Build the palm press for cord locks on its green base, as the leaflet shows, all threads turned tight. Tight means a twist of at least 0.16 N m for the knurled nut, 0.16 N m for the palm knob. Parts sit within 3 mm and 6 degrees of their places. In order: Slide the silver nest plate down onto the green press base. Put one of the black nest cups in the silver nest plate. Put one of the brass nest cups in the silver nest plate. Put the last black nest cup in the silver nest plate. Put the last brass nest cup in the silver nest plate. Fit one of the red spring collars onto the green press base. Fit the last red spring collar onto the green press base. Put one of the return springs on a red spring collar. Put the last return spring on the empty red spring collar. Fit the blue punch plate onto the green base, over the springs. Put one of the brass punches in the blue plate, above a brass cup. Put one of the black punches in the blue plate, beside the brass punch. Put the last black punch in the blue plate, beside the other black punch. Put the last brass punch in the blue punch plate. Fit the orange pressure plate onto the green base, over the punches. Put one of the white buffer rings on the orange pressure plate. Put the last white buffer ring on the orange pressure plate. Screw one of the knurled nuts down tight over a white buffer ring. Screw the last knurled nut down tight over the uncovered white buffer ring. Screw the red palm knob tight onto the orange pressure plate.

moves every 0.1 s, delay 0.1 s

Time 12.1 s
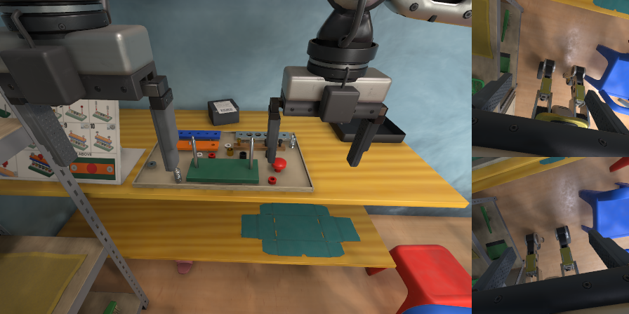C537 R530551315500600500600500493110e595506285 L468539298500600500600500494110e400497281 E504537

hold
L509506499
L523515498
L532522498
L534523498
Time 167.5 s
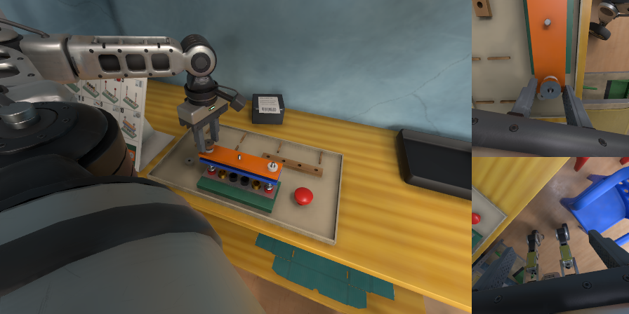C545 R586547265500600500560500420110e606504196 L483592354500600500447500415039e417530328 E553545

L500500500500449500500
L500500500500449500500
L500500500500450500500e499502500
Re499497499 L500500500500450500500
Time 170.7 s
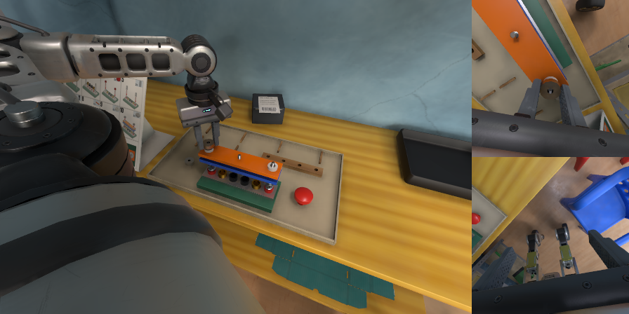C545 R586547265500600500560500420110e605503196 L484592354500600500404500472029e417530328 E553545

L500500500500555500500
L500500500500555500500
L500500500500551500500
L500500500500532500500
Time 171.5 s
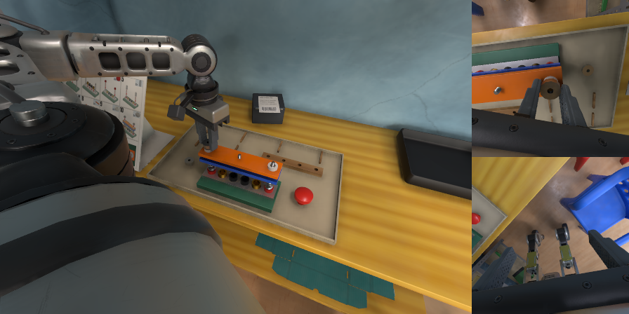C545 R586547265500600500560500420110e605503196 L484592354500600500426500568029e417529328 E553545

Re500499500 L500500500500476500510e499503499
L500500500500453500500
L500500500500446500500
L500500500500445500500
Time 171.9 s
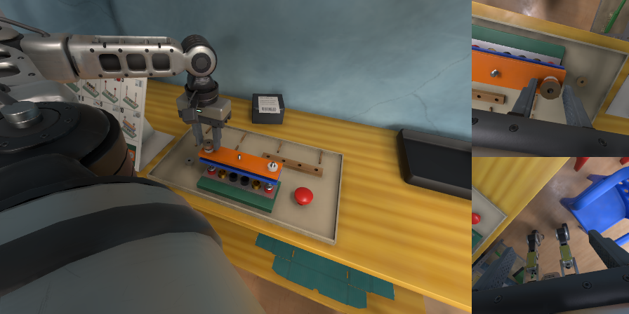C545 R586547265500600500560500420110e605503196 L484592354500600500404500529039e417530328 E553545

L500500500500445500500
L500500500500445500500e499502500
L500500500500445500500
L500500500500445500500
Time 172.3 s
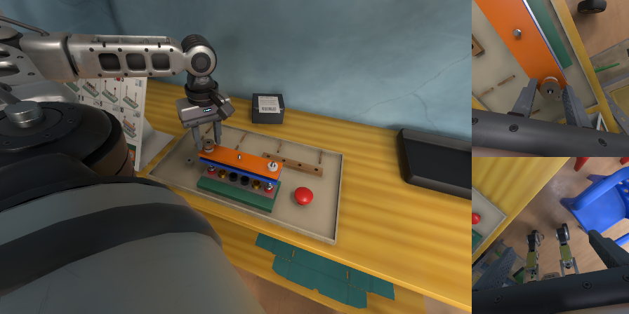C545 R586547265500600500560500420110e605503196 L484592354500600500414500448039e417529328 E553545

L500500500500445500500
L500500500500445500500
Re500499500 L500500500500445500500e500503500
L500500500499445500500
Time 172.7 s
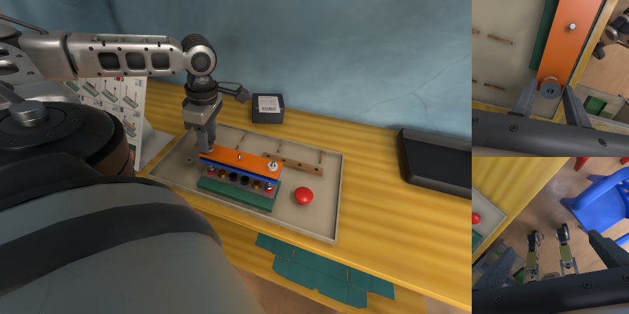C545 R586547265500600500560500420110e605503196 L483592354500600500481500402039e417529328 E553545

L500500500500445500500
L500500500500445500500
L500500500500445500500
L500500500500445500500
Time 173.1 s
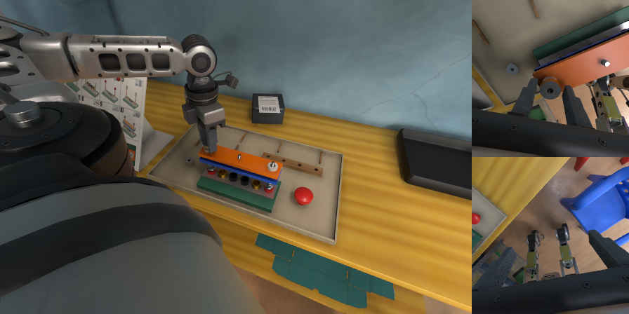C545 R586547265500600500560500420110e605503196 L484592354500600500560500420039e417530328 E553545

L500500500500445500500e499502500
L500500500500445499500
L500500500500445499500
L500500500499445500500
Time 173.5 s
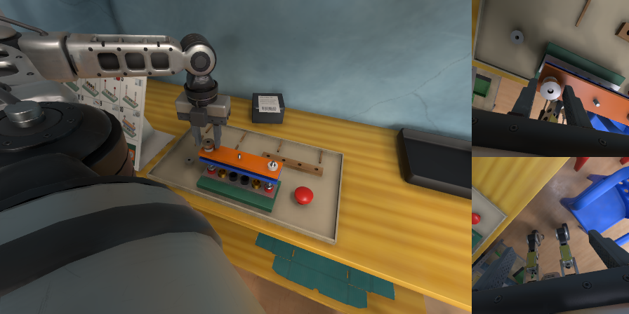C545 R586547265500600500560500420110e605502196 L483592354500600500600500491039e417530328 E553545

L500500500499445500500
Re501500500 L500500500500452500479e500503500
L500500500500491500500
L500500500500533500500
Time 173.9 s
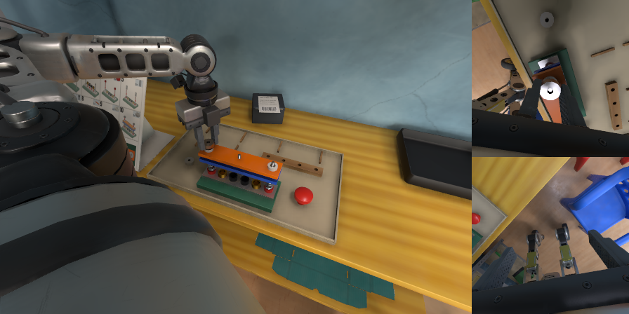C545 R586547265500600500560500420110e605503196 L483593354500600500582500557027e417530328 E553545

L500500500500552500500
L500500500500555500500
L500500500500555500500
L500500500501555500500e499502501
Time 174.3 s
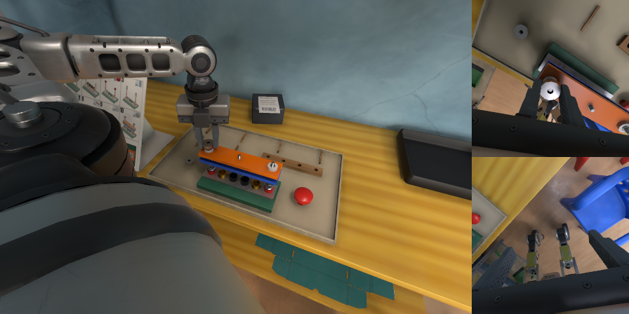C545 R586547265500600500560500420110e605503196 L484593354500600499599500486027e417530328 E553545

L500500500501555500500
L500500500500555500500
L500500500500556500500
L499500500500556500500
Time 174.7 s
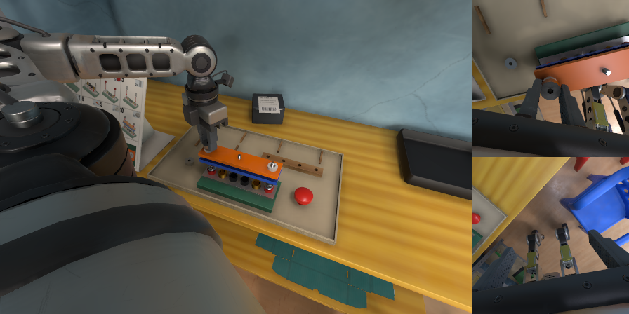C545 R586547265500600500560500420110e605503196 L484593354500600499556500417027e417530328 E553545

L499500500500555500500e499501500
L499500500500555500500
L499500500500555500500
L500500500501555500500
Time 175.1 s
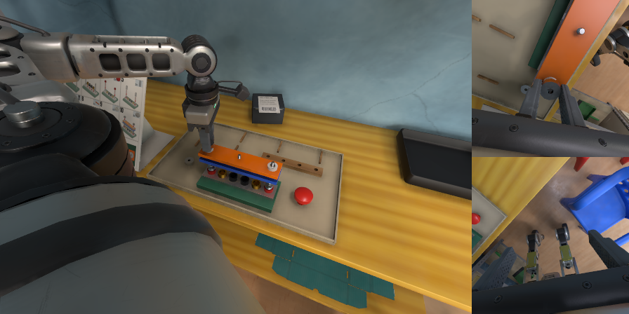C545 R586547265500600500560500420110e605503196 L484592354500600499475499403027e417530328 E553545

L500500500500555500500e498502500
L499500500500555500500
L499500500501555500500
L500500500500555500500
